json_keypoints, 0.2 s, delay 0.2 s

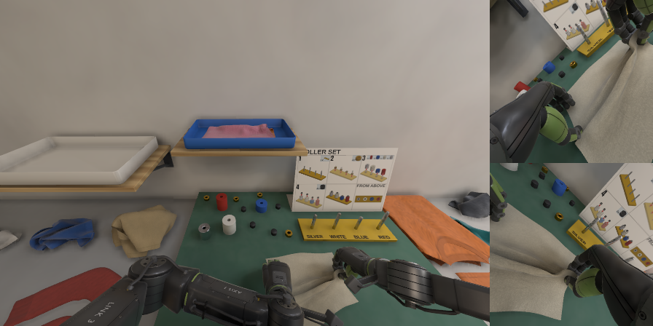R 383 -301 33, 1 1 -100, 99 15 1, 0, tips 17 44 122, 21 58 126, 4 53 124, -13 49 122, -28 51 109. L 358 -104 20, 18 -1 -98, -98 13 -18, 42, tips 14 -19 124, 21 -75 125, 4 -76 125, -12 -77 122, -28 -79 109. Base. Head 0 32. Camera 110 -1 612, 85 0 -52, 0 -100 0
{"right": {"points": [381.9, -302.3, 153.3, 373.5, -302.5, 33.1, 393.2, -299.6, 33.4], "thumb": [16.7, 44.1, 122.1], "index": [20.7, 58.4, 125.7], "middle": [4.4, 53.0, 124.5], "ring": [-12.6, 49.1, 121.8], "little": [-27.5, 50.8, 109.3]}, "left": {"points": [336.8, -103.1, 137.7, 327.8, -100.3, 14.1, 388.2, -108.5, 25.1], "thumb": [14.1, -18.9, 123.9], "index": [20.7, -75.4, 125.4], "middle": [4.3, -76.4, 125.2], "ring": [-12.1, -77.0, 121.7], "little": [-27.7, -78.9, 109.0]}, "base": [0.0, 0.0, 0.000], "head": [0.003, 0.550]}

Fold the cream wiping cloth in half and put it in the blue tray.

{"right": {"points": [381.4, -302.0, 157.7, 372.8, -302.2, 37.6, 392.6, -299.3, 37.8], "thumb": [21.1, 80.2, 99.1], "index": [19.7, 31.6, 112.9], "middle": [4.9, 41.8, 118.3], "ring": [-12.6, 49.0, 121.8], "little": [-27.4, 51.3, 109.3]}, "left": {"points": [336.8, -102.8, 134.4, 327.2, -99.5, 10.7, 389.5, -108.0, 22.1], "thumb": [15.1, -17.0, 124.9], "index": [20.7, -75.5, 125.4], "middle": [4.3, -76.3, 125.3], "ring": [-12.1, -76.8, 121.7], "little": [-27.7, -78.7, 109.0]}, "base": [0.1, 0.0, 0.000], "head": [0.006, 0.551]}
